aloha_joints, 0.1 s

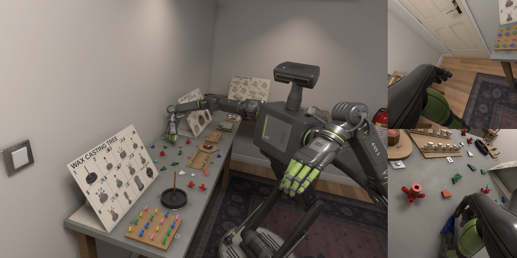R joints 57 77 -74 47 133 -83 -110, 371 -588 4, 1 0 -100, 35 94 0, 20, tips 17 21 107, 17 70 108, 6 44 67, -10 40 59, -21 40 54. L joints 83 68 -32 104 78 -108 27, 428 389 360, 1 0 -100, -100 -1 -1, 96, tips 15 12 123, 21 -106 124, 4 -106 125, -13 -107 122, -28 -104 102. Torso joints 421. Base. Camera 961 714 736, -45 -80 -40, -88 47 7
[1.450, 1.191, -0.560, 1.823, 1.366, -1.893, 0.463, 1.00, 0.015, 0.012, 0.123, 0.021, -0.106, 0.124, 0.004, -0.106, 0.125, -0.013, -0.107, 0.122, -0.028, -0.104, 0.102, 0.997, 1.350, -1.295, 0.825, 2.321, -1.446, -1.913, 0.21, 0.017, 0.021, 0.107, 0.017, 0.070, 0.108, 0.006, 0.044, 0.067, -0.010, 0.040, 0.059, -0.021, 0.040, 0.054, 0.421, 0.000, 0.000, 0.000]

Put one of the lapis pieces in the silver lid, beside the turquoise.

[1.450, 1.193, -0.560, 1.824, 1.367, -1.893, 0.463, 1.00, 0.015, 0.012, 0.123, 0.021, -0.106, 0.124, 0.004, -0.106, 0.125, -0.013, -0.107, 0.122, -0.028, -0.104, 0.102, 1.040, 1.387, -1.272, 0.875, 2.286, -1.479, -1.860, 0.06, 0.017, 0.027, 0.105, 0.018, 0.061, 0.105, 0.006, 0.044, 0.064, -0.010, 0.041, 0.058, -0.021, 0.041, 0.052, 0.421, 0.000, 0.000, 0.000]
